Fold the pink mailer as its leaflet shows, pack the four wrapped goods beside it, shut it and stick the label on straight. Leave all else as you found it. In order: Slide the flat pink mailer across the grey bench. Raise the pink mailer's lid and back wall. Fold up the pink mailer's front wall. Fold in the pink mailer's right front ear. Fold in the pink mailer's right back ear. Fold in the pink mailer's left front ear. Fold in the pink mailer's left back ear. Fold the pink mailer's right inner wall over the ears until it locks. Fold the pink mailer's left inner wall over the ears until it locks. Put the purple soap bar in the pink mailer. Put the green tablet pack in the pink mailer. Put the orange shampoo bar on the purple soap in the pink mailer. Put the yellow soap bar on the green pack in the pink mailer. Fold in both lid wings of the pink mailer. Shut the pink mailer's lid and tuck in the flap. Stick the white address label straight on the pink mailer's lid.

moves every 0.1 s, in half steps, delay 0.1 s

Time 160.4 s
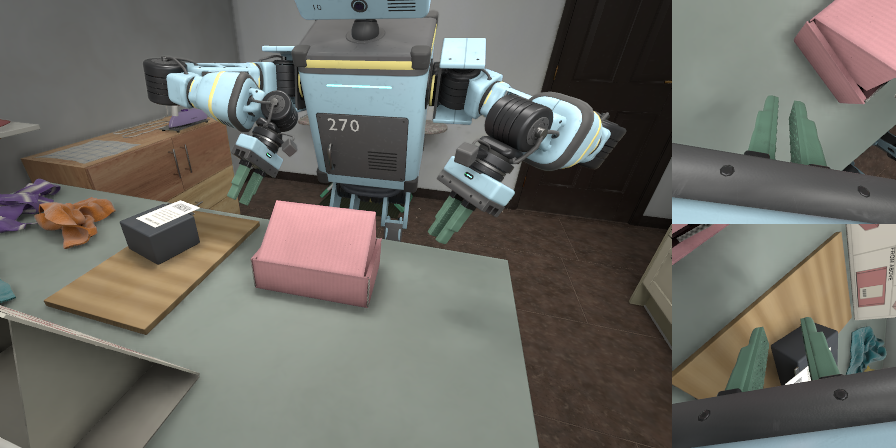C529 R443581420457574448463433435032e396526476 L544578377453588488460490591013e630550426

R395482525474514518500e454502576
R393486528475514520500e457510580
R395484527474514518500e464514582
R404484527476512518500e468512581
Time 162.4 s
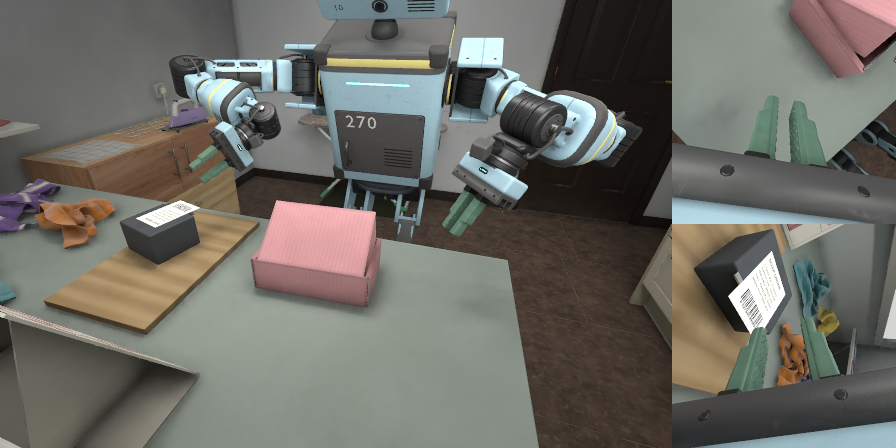C529 R416575440432543441471410467032e394528517 L551578382453588490463491593013e639550429

hold
hold
hold
hold
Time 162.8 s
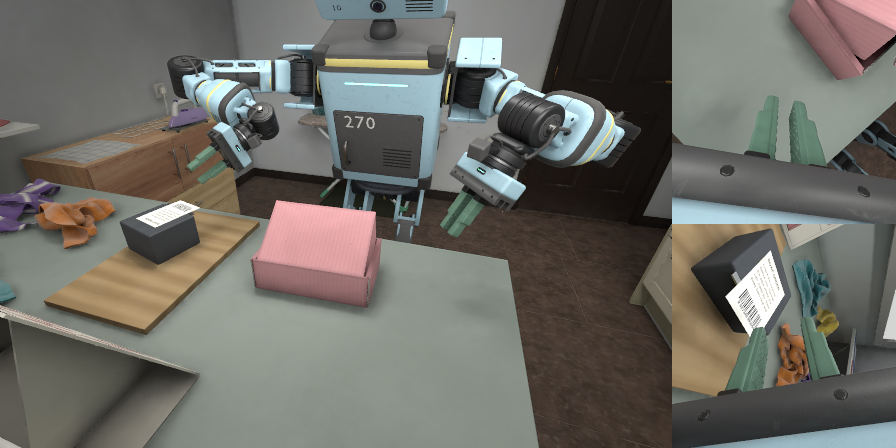C529 R416574440432543441472410467032e393528516 L551578382453588490463490593013e639550429

L465498516495510491540
L432494530492522482540
L413492536490526478540
L415494536490524476536
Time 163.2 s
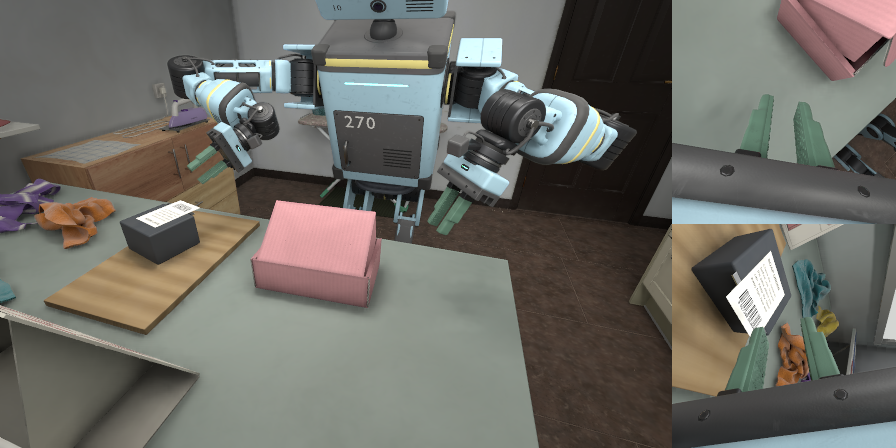C529 R416574441432543441471410467032e394528516 L542577386459591491473497596035e628550422

L417494537488526477500
L417492537488526479500
L417492537488526479500e400474473
L417492535488526479500e398470480
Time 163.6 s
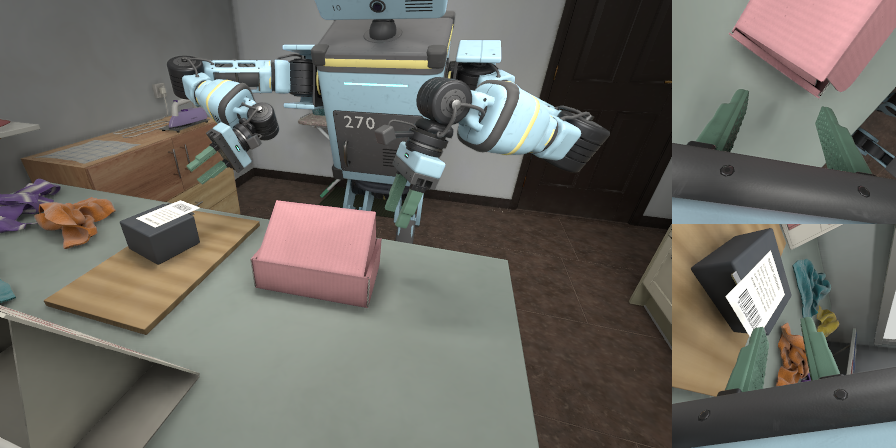C529 R416574440432543441471410467032e394528516 L524576394474596490491508599064e607546415

L419492534490526478500e392470486
L419492534490524478500
L419492534488524479500
L422494531489524480500
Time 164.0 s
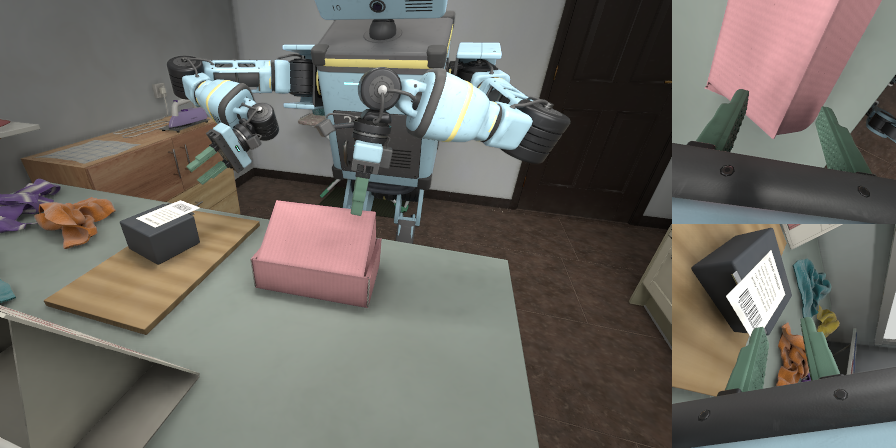C529 R416575440432543441471410467032e394528516 L508575400486598487510514598064e590541413

L444510521493518486500
L467526509495510491500
L485540499
L494544494
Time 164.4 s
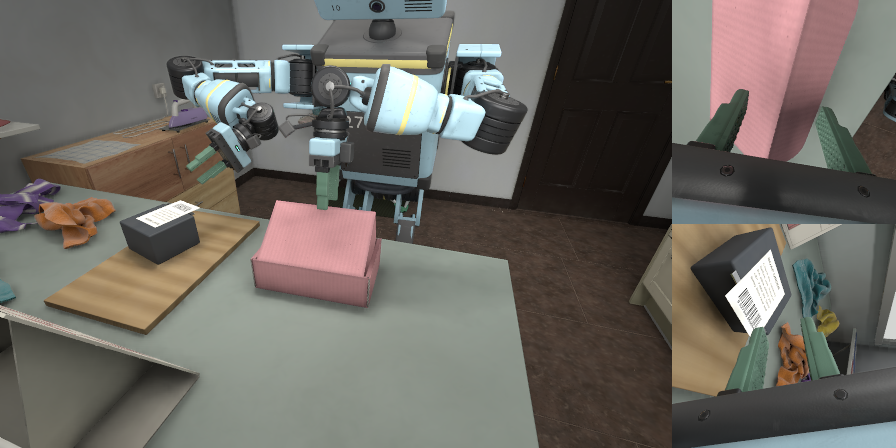C529 R416574441432543441471410467032e394528516 L495576405496598482525518595064e573538416

L498528494
L499510498
hold
hold
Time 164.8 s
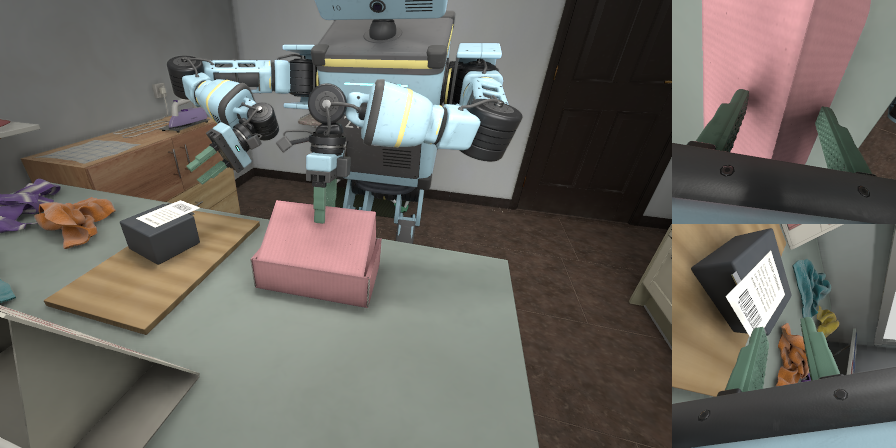C529 R416574440432543441471410467032e394528516 L495583404496598482525518595064e573542416

L499506498492500503492
L496510495485502505500
L496512493475502507500
L497510492469500509494
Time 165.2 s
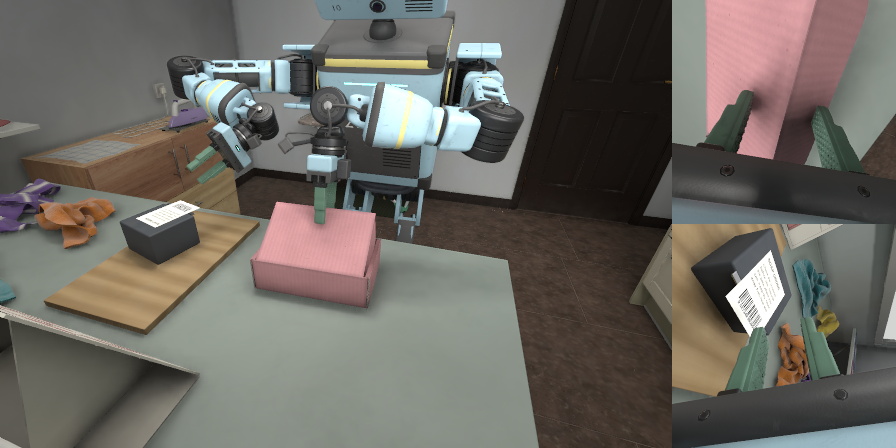C529 R416574440432543441471410467032e394528517 L494584403493596474525526593056e573542416

L497510492467500509500e514498497
L497508492472500510493
L498506494481500507500
L499506498488500502500
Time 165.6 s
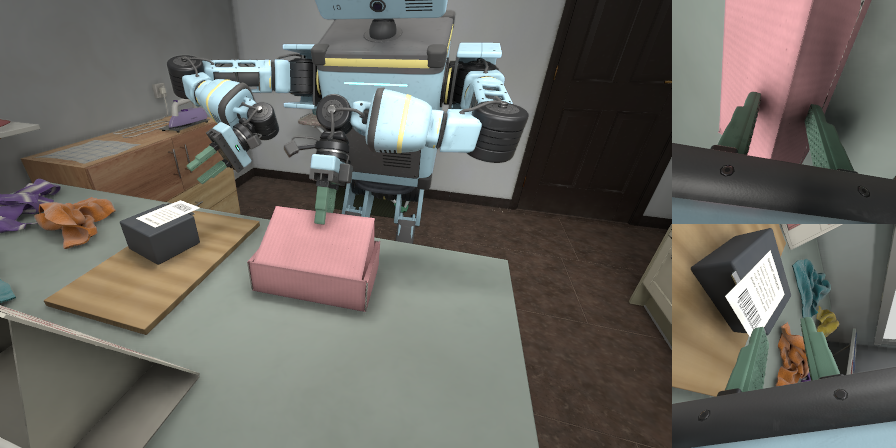C529 R416574441432543441471410467032e394528516 L494586402487587453522549584044e576543415

hold
hold
L499502498502500499497
L499502498502500499496
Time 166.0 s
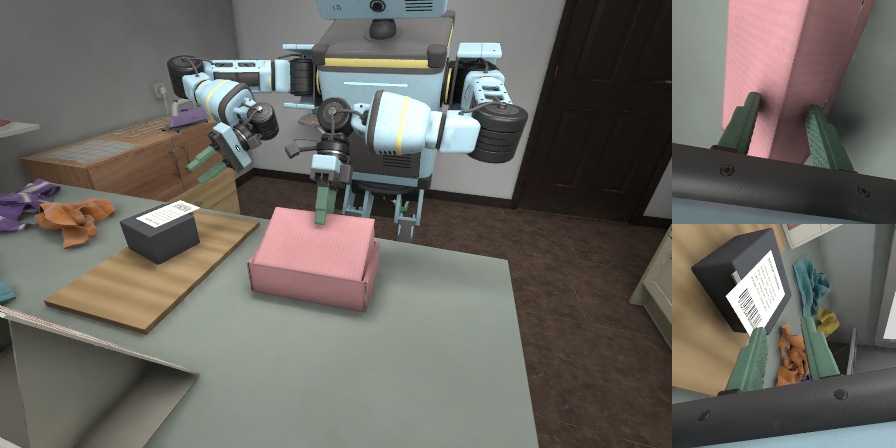C529 R416574441432543441471410467032e394528516 L494585402487586450522551583041e576543415

L500504500500500500496
L499504498494500502500
L499500496491502503495
L500498494489500504500
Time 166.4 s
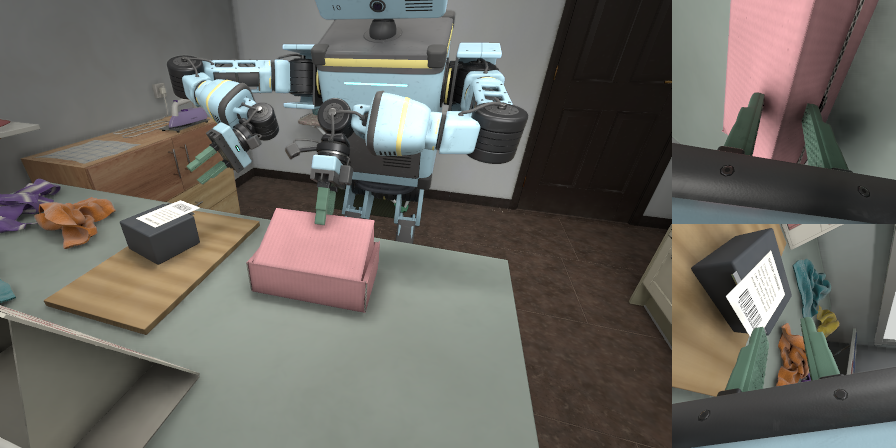C529 R416574440432543441471410467032e394528516 L493586401486584447522555581032e576543415

L500496494489500504500
L499498496492500503500
hold
hold
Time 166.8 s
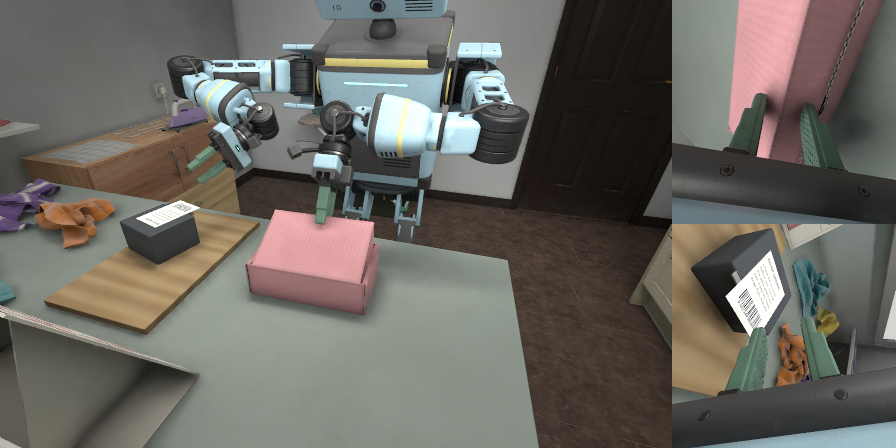C529 R416574440432543441471410467032e394528516 L493585401485580443521559578032e577543415

hold
hold
L499502498
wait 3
L499506504513500495500
L499510509526500491500
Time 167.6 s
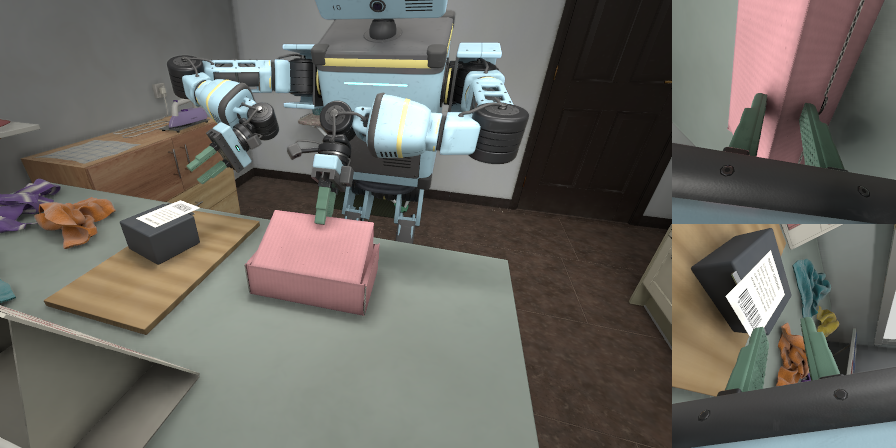C529 R416574441432543441471410467032e394528516 L493585400485580443521559578032e577543415

L499512511531500491500
L502516512533502491500
L502518512533502491500
L503522509531500491500
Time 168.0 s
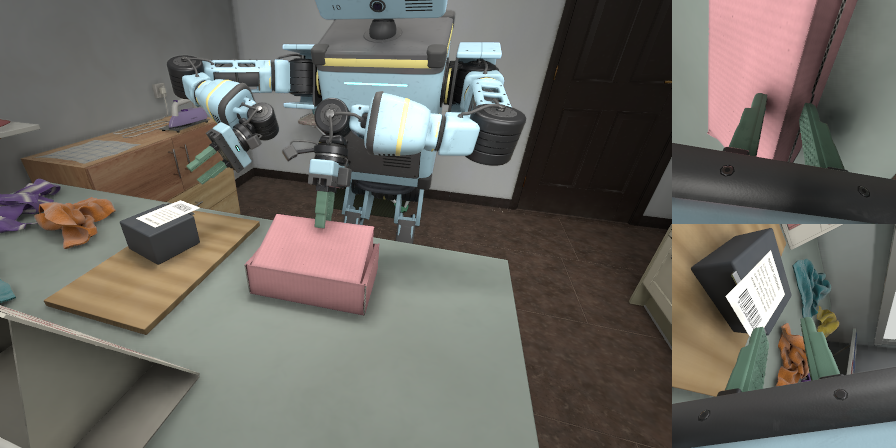C529 R416574440432543441471410467032e394528516 L493588403491593464525537589032e575544416

L502528506527500493500
L501530504525500492500
L501532502523500492500
L501532502520500495500
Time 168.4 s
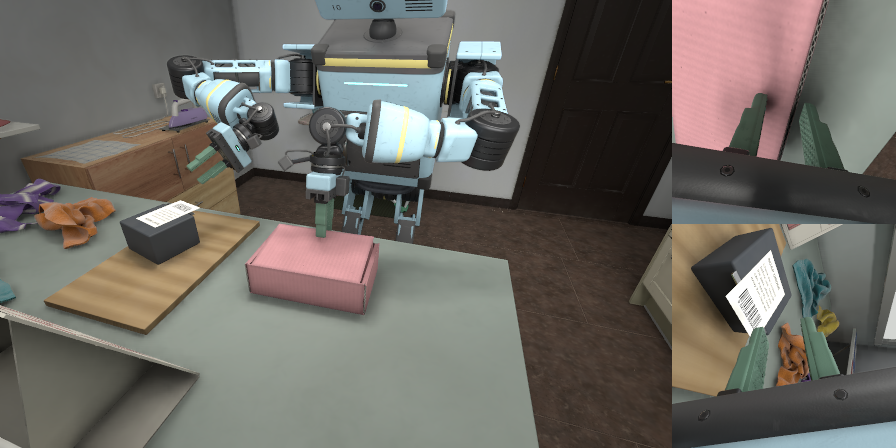C529 R416574441432543441471410467032e394528516 L494593404495598481526519595032e573547417

L501520502512500498500
L501510502
hold
hold
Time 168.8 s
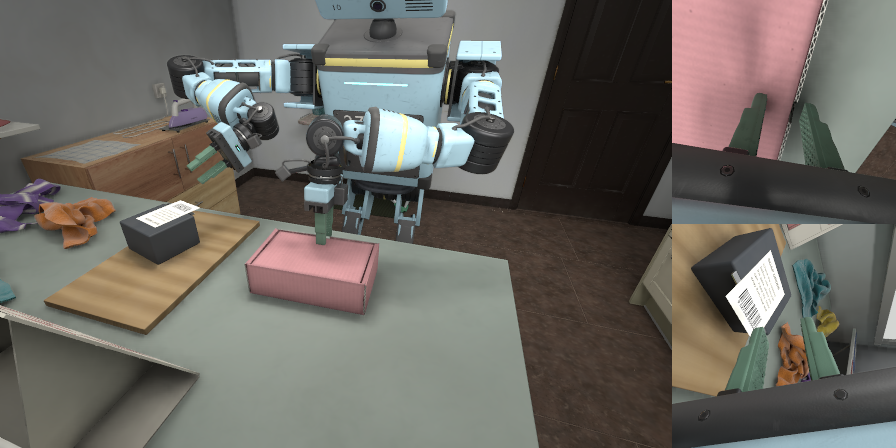C529 R416574441432543441471410467032e394528516 L494596404497599490526510596032e571549418

L501516502
L500522500
L500526500
L501530502
L501532502
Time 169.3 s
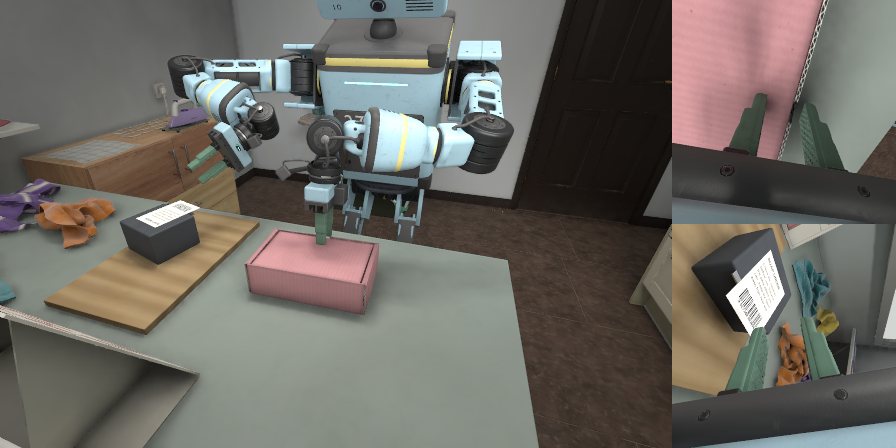C529 R416574441432543441472410467032e394528516 L494597404497599489526511596032e571549418

hold
hold
L500518500e499500498
L500508500
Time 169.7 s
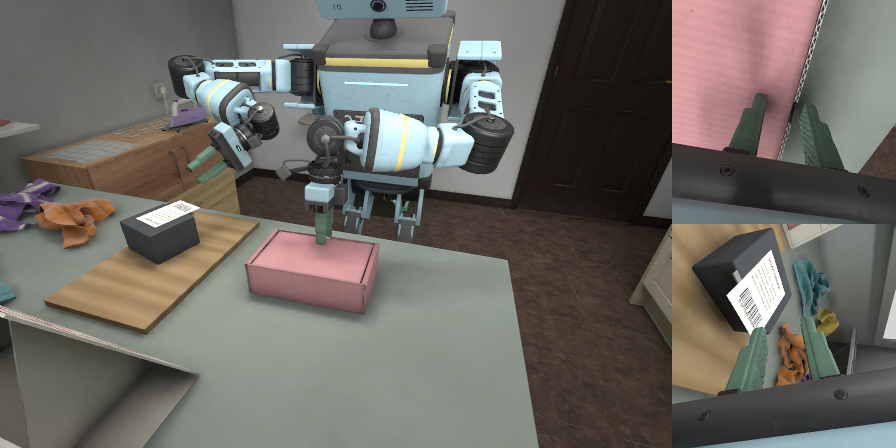C529 R416574441432543441472410467032e394529516 L494597404497599489526512596033e571548417

L500504500
L500500500
L500498500
L500496500
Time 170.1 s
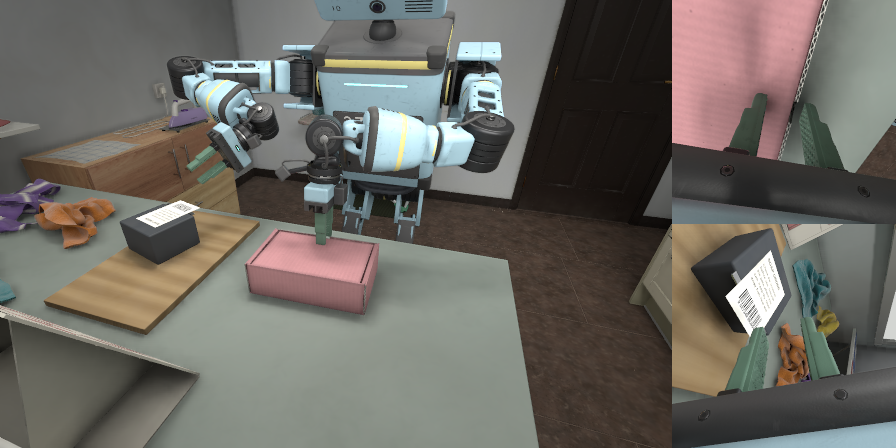C529 R416574440432543441471410467032e393529517 L494596404498600490526510596032e571548417

L500492500
L500490500
L500490500
L500488500
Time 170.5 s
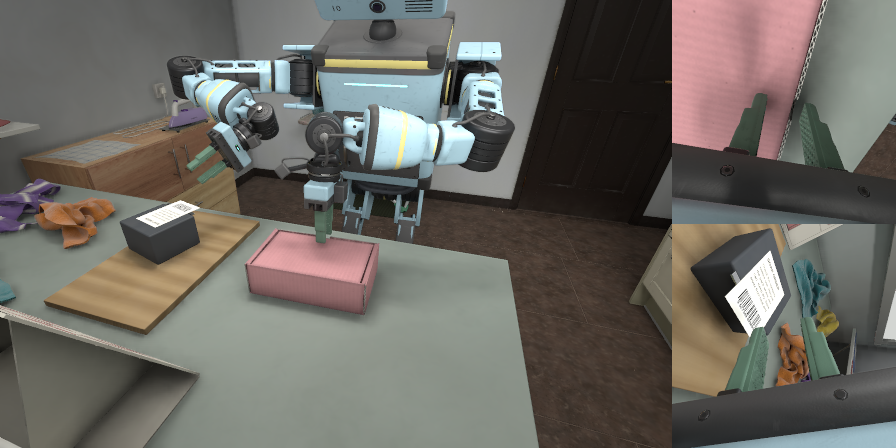C529 R416574440432543441471410467032e393529517 L494595404498600491527509596032e571547417

L500484500
L500484500
hold
L500498500
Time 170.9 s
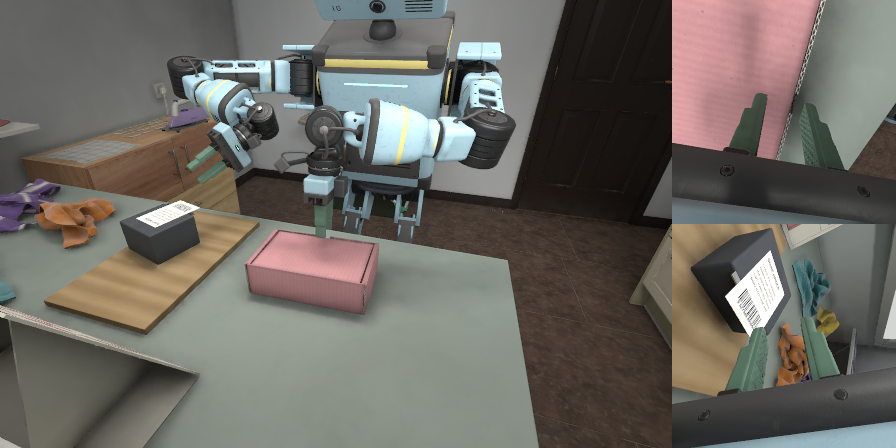C529 R416574440432543441471410467032e393528517 L494592404498600491526509596032e571546417

hold
hold
R498524501494500506500
R497548499486500515500
R497560499483500519500
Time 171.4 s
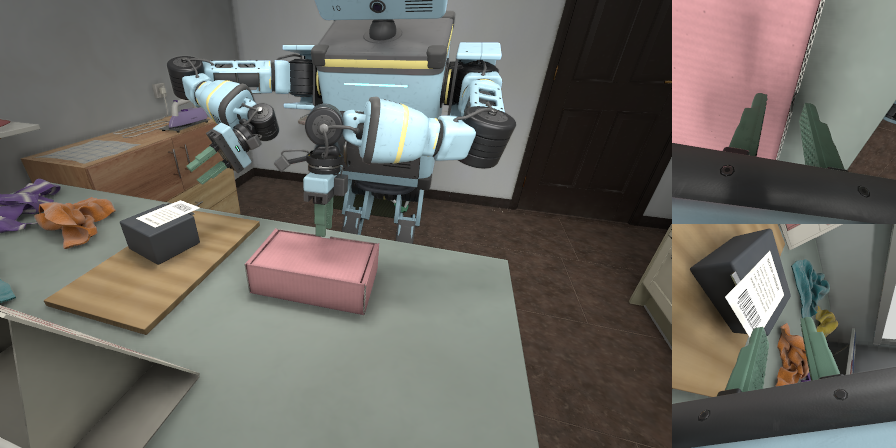C529 R416576441431541440473409468032e394530516 L494591404498600491527509596032e571545417

R496556499483498519500
R492546496486498515500
R489536493489500512500e506536492
R485522486
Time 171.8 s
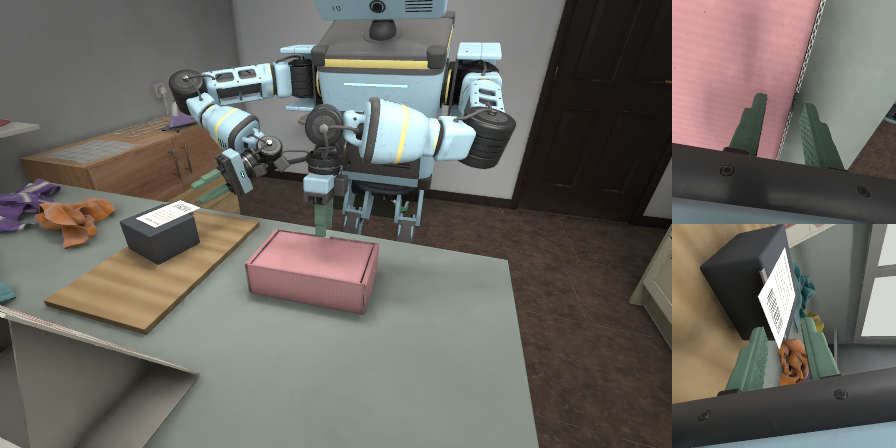C529 R415589440427523435486403480032e396541510 L494591404498600491526509596032e571545417

R479510482499500503500
R478502480
R479502482
R485500488
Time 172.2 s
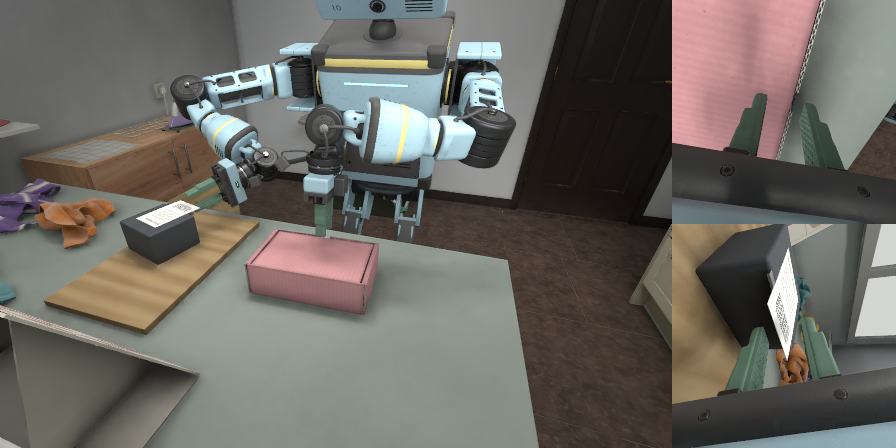C529 R411591437427521435489402482032e396541511 L494591404498600491526509596032e571545417

R494500496
hold
hold
R500500500500500500468
R500500500
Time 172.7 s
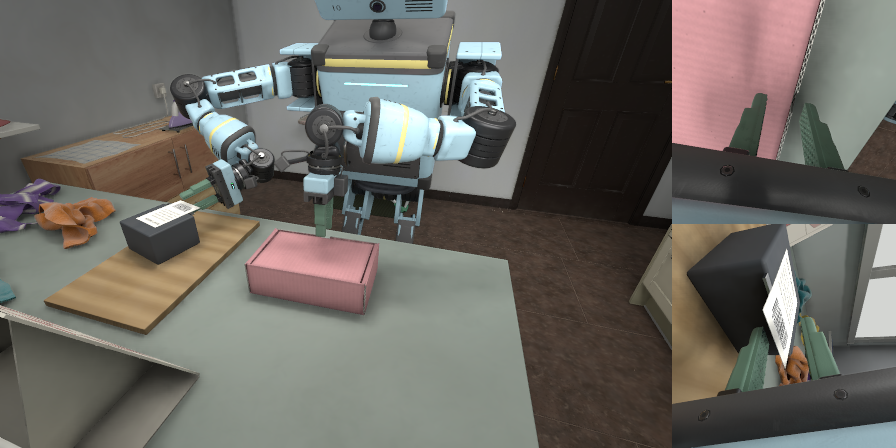C529 R409591435427521435489402482032e396541511 L494591404498600491526509596032e571545417

hold
hold
hold
R501500502
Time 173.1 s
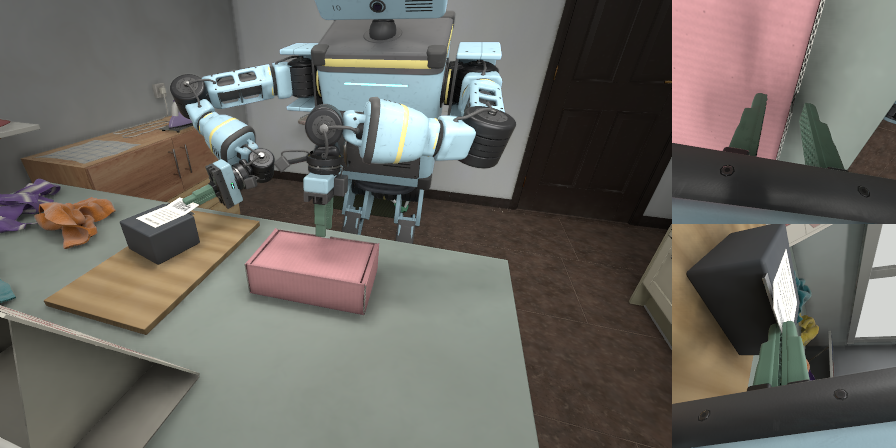C529 R409591435427521435489402482000e396541511 L494591404498600491526509596032e571545417

hold
hold
R503498501
hold
R501490502505500496500
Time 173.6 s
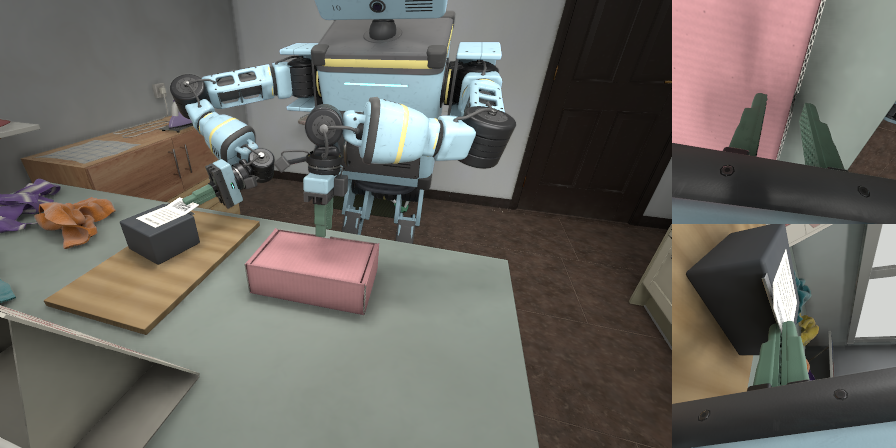C529 R409590435427521435489402482000e396541511 L494592404498600491526509596032e571545417

R500478500514500491500
R499468498521500487500 L516490490501500502491
R499464496523500486500 L541474473502500506500
R498458494523500486500 L560470452506500513500
